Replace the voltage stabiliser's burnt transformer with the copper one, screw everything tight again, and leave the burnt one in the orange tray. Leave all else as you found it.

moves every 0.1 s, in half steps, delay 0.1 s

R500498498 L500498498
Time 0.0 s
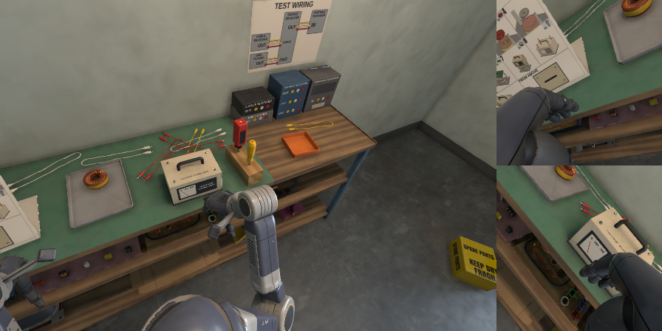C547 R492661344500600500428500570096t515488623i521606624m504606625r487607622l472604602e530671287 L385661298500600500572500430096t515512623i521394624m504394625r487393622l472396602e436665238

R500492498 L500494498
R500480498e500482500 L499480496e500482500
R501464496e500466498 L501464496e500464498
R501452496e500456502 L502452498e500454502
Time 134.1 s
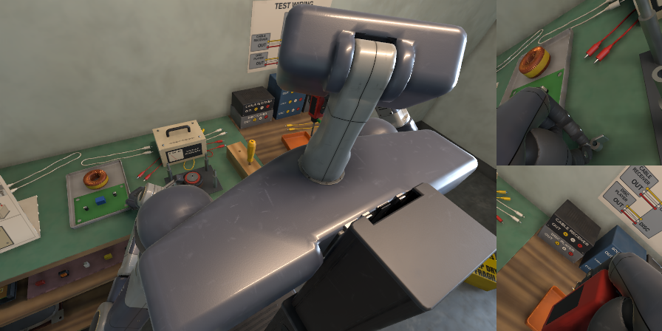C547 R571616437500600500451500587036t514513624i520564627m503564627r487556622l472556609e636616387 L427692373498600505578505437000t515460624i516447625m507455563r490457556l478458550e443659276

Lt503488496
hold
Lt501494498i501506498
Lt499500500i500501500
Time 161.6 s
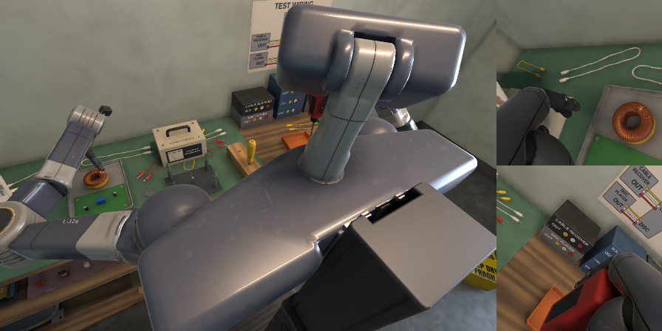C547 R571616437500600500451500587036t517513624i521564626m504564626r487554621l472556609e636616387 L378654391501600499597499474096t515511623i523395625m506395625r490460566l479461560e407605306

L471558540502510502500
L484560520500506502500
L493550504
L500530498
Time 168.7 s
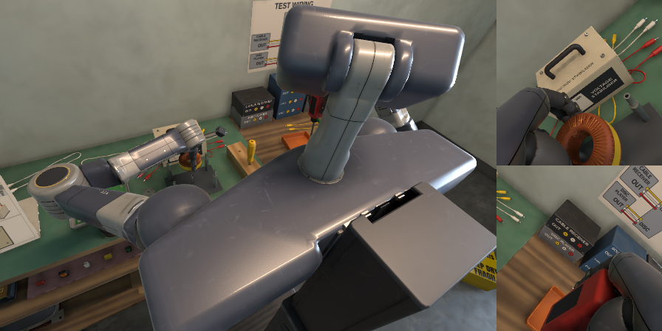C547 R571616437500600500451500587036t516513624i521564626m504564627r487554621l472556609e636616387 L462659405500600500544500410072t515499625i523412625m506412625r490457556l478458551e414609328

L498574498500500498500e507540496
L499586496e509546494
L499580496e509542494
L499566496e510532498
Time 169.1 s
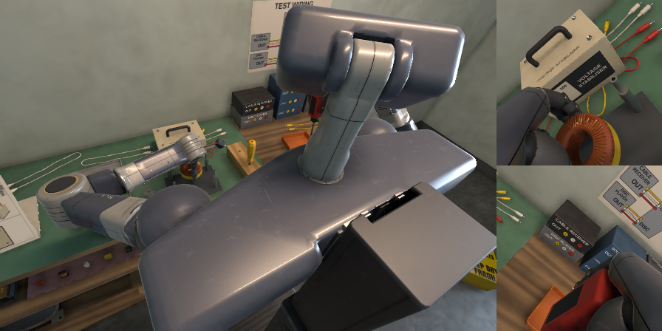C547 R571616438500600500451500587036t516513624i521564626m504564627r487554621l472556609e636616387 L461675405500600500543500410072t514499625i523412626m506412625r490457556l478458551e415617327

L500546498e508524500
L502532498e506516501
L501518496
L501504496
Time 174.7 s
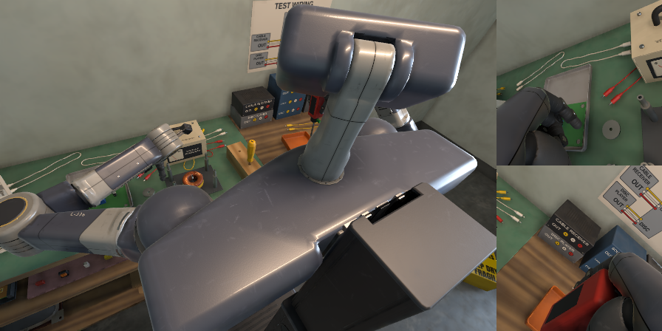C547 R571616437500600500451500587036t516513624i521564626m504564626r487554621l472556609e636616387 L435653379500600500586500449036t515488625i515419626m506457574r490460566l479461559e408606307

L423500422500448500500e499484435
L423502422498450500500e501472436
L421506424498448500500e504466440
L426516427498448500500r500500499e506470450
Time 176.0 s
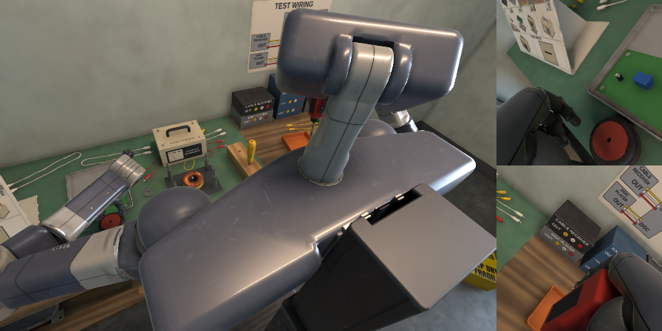C547 R571616437500600500451500587036t516513624i521564626m504564626r487554621l472556609e636616388 L407670352500600500599500510040t515491625i515416626m506457574r490460566l478461560e409606281

L472542512
L472550512
L479548506e501514514
L490538502e502514510
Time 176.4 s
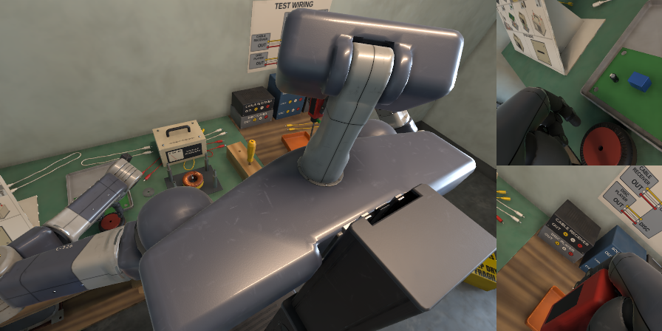C547 R571616437500600500451500587036t516513624i521564626m504564626r487554621l472556609e636616387 L402677354500600500599500510040t515491625i515416626m506457574r490460566l478461560e409610283

L498528498500500502500e501512506
L502516498e501510506
hold
hold
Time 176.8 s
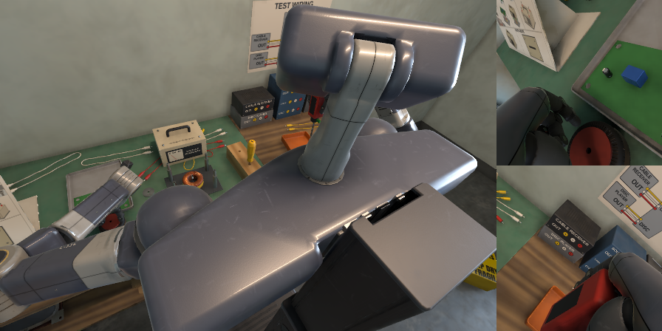C547 R571616437500600500451500587036t516513624i521564626m504564626r487554621l472556609e636616387 L401684355500600500599500510040t515491625i515416626m506457574r490460566l478461560e409613284

Lt500497500i500504500
Rm502486494 Lt500496500
Li500505500
Lt500497500i500505500
Rm500487494 Lt500497500i500505500
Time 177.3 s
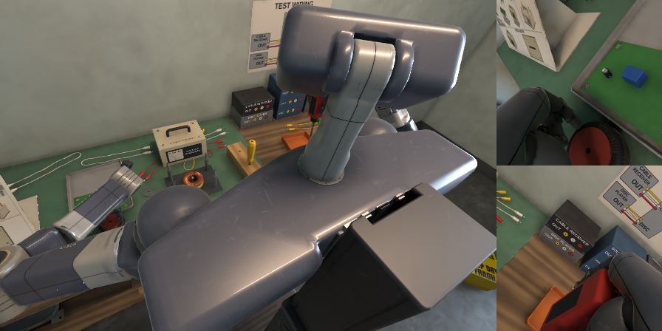C547 R571616437500600500451500587036t516513624i522564626m505564627r487554621l472556609e636616387 L401684355500600500599500510035t515488625i515420626m506457574r490460566l478461560e409613284

Lt500497500i500505500
Lt500496500i500505500
Lt500496500i500505500
Lt500495500i500506500
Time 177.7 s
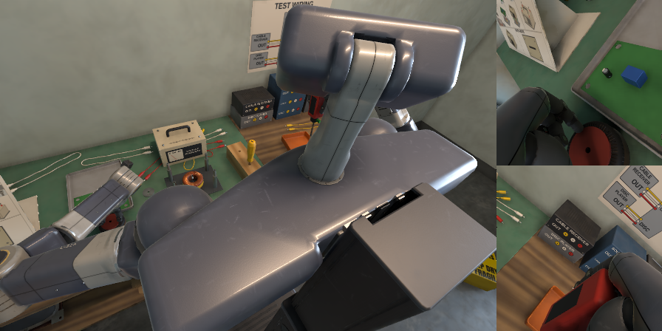C547 R571616437500600500451500587036t516513624i522564626m506564626r487554621l472556609e636616387 L401684355500600500599500510028t515484625i515426626m506457574r490460566l478461560e409613284

Lt500495500i500506500
Lt500495500i500501500
Lt500494499i500507498m500500499l500500499
Lt500488498i501513497m500500497r500500497l501500497
Lt501483496i502518495
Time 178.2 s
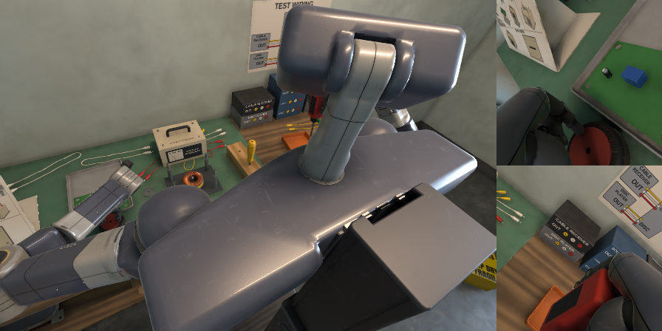C547 R571616437500600500451500587036t516513624i522564626m506564626r487554621l472556609e636616387 L401684355500600500599500510024t515482625i515429626m506457573r490460565l479461559e409613284

L500500498m500500497r500500497l501499497
Lm500500497r500500497l501500497
Lm500500497l500500498
Lm500500497r500500497l500500498
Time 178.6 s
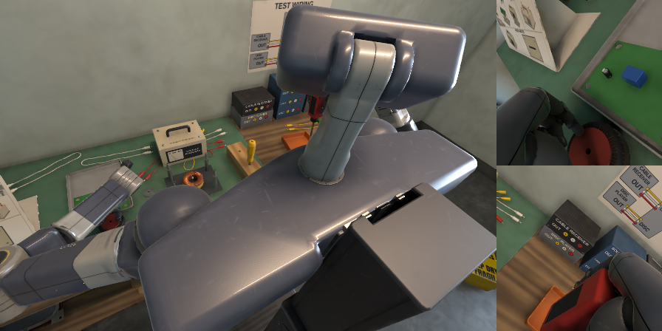C547 R571616437500600500451500587036t516513624i522564626m506564626r487554621l472556609e636616387 L401684355500600500599500510025t515482625i515429626m506456569r490460561l479460555e409613284

hold
Lm500500497r500499497l500499498
hold
Lm500500497l500499498
Lm500499497r499499498
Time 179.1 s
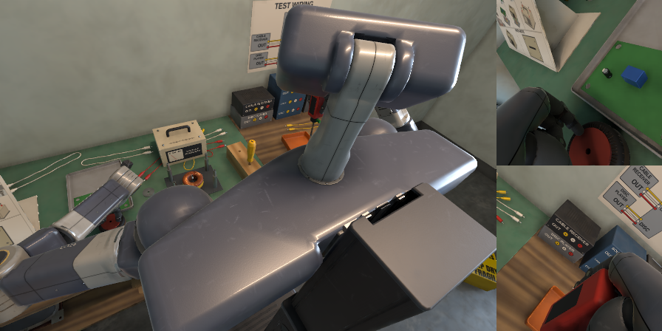C547 R571616437500600500451500587036t516513624i522564626m506564626r487554621l472556609e636616387 L401684355500600500599500510025t515482625i515429626m506456566r490459558l479459553e409613284

hold
Rt504536491i498478492
Lr500498499l500499499
hold
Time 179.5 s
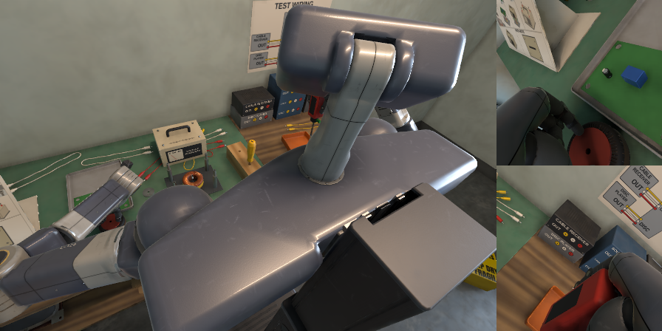C547 R571616437500600500451500587036t517513624i521564626m506564626r487554621l472556609e636616387 L401684355500600500599500510025t515482625i515429626m506455563r490459556l478459552e409613284

L500498498
L500492498
L500482498
L502470498
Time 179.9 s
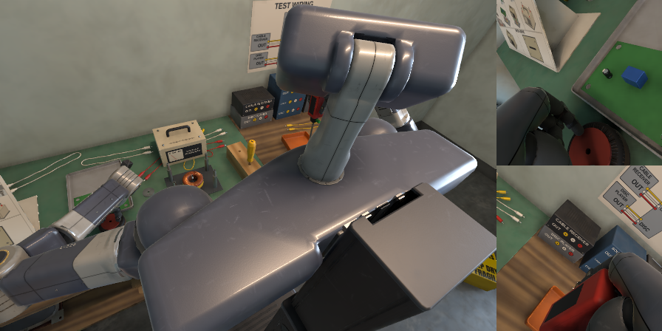C547 R571616437500600500451500587036t518513624i521564627m506564626r487554621l472556609e636616387 L401683355500600500599500510025t515482625i515429626m506455563r490457556l478458551e409612284

Rt501536490 L502456498
L500436498e495464497
L502420500
L509412506500502500500
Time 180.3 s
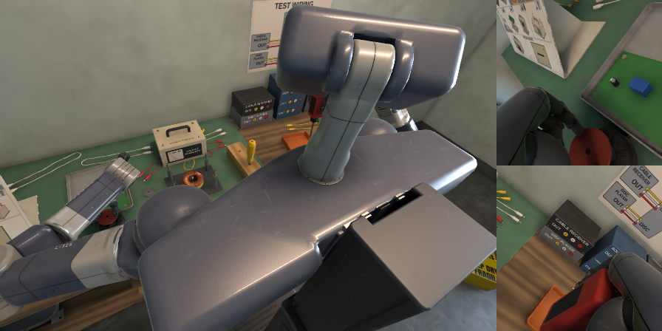C547 R571616437500600500451500587036t517513624i521564627m506564626r487554621l472556609e636616387 L401673355500600500599500510025t515482625i515429626m506455563r490457556l478458551e409607283

Re498500502 L517416513500506500500e496460513
Re504496497 L527442523500518498500e496468519
L537472533500530498500e496484521
L545490540500534500500e495494527
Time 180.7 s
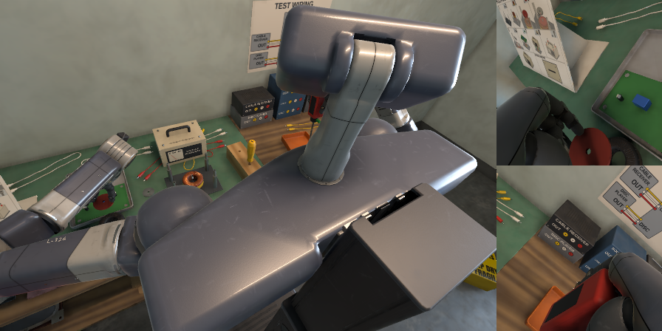C547 R571616437500600500451500587036t517513624i521564627m506564626r487554621l472556609e636616387 L404657358500600500600500504025t515482625i515429626m506455563r490457556l478458551e408599284

L550496545500534500500e495498536
L552500547500536500500e495500538
L552500547500536500500e495502538
L552500545502536500500e500500539
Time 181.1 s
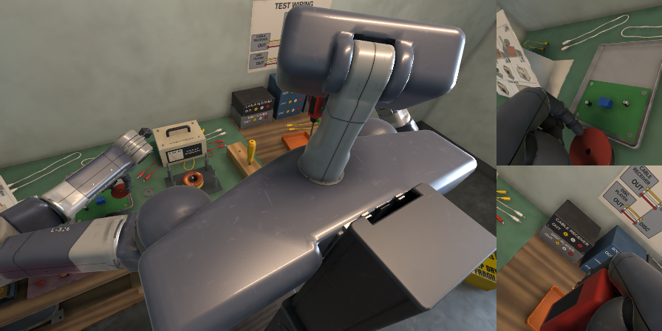C547 R571616437500600500451500587036t517513624i521564627m506564626r487554621l472556609e636616387 L415656368500600499597500477025t515482625i515429626m506455563r490457556l478458551e407598292

L552500545502534500500e500500541
L552500545500534500500e500502543
L550498547500536500500e500500539
L550498547502536500500e504500540
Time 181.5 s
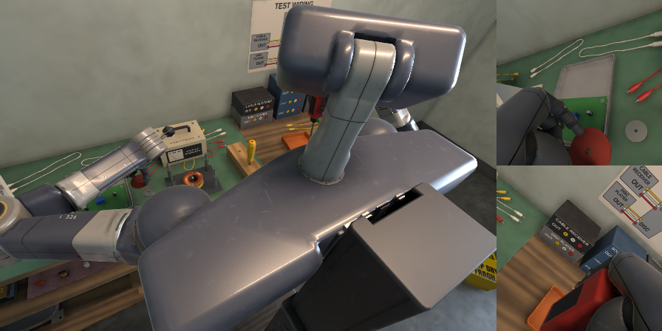C547 R571616437500600500451500587036t517513624i521564627m506564626r487554621l472556609e636616387 L427656379499600499588500452025t515482625i515429626m506455563r490457556l478458551e407598301

L552500547502534498500e504504540
L552500545500534498500e504502540
Rt500536491 L552498545502536500500e506500538
L552498545502536500500e506504540
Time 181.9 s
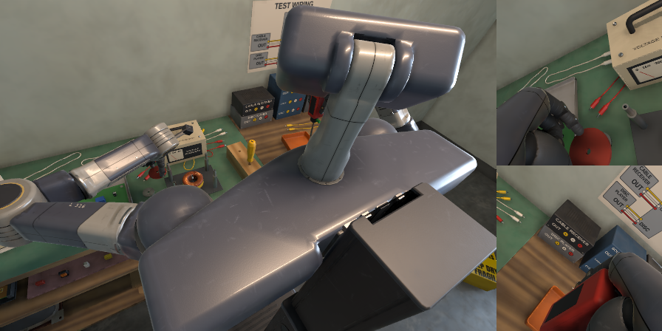C547 R571616437500600500451500587036t517513624i521564627m506564626r487554621l472556609e636616387 L438656389500600499572499431025t515482625i515429626m506455563r490457556l478458551e408598310

L550500545500534500500e506506540
L545510540502534500500e508508531
L537524533502530500500
L525550522500518500500
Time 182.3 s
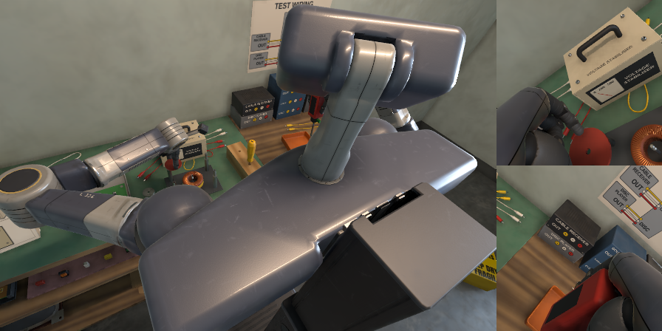C547 R571616437500600500451500587036t516513624i521564627m506564626r487554621l472556609e636616387 L449657400500600499551500414025t515482625i515429626m506455563r490457556l478458551e409599318

L514572509
L507570503e506542509
L502552498502500500500e502524502
L499526496
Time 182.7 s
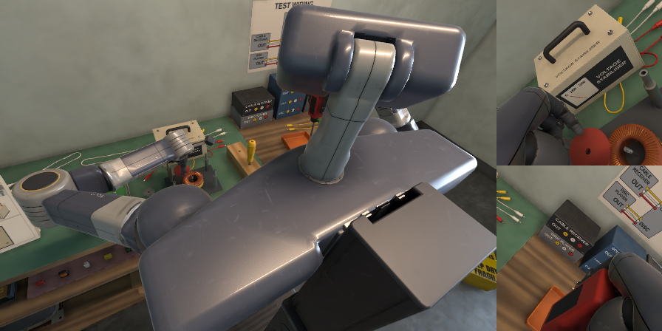C547 R571616438500600500451500587036t516513624i521564627m506564626r487554621l472556609e636616387 L453671403499600499544499410025t515482625i515429626m506455563r490457556l478458551e411608322

L499508496
hold
hold
L515498501
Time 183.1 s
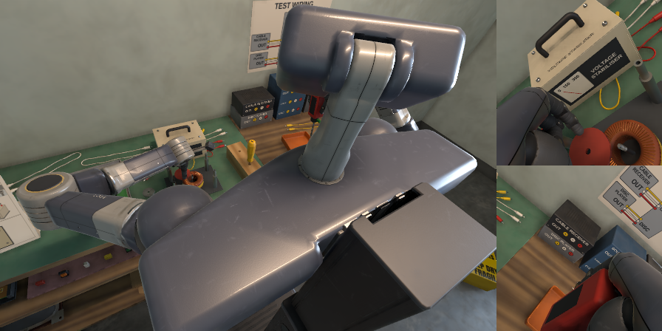C547 R571616437500600500451500587036t516513624i521564627m506564626r487554621l472556609e636616387 L453674403499600500544500410025t515482625i515429626m506455563r490457556l478458551e411609322

L529500504
L534502505
L532504506
L523506503
